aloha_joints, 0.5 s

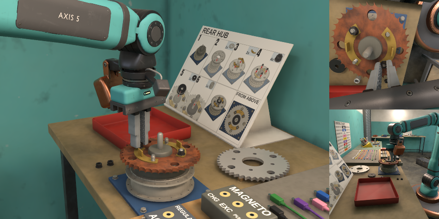R joints -25 -10 114 0 77 -84, 499 203 107, 0 0 -100, -95 -33 0, 12. Base. Camera 180 -513 438, 44 84 -32, 89 -47 0
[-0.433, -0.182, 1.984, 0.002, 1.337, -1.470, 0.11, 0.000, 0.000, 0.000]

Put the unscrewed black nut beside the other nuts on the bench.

[-0.434, -0.179, 1.976, 0.002, 1.347, -2.651, 0.00, 0.000, 0.000, 0.000]
